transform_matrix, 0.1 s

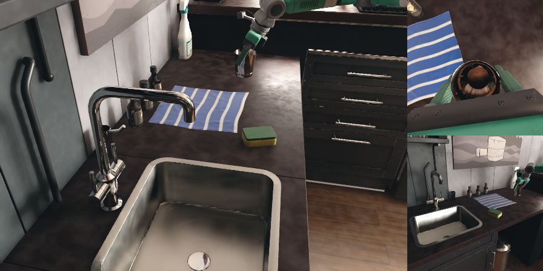R 544 -240 991, 42 -7 -91, -17 -99 0, 81. Base. Camera 460 1055 1470, 15 -83 -54, -98 -18 0
matrix: 0.894 -0.168 0.416 0.544 -0.151 -0.986 -0.074 -0.240 0.423 0.003 -0.906 0.991; gripper: 0.081
base: 0.000 0.000 0.000

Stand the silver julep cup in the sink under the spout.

matrix: 0.895 -0.160 0.417 0.547 -0.143 -0.987 -0.070 -0.187 0.423 0.003 -0.906 1.000; gripper: 0.071
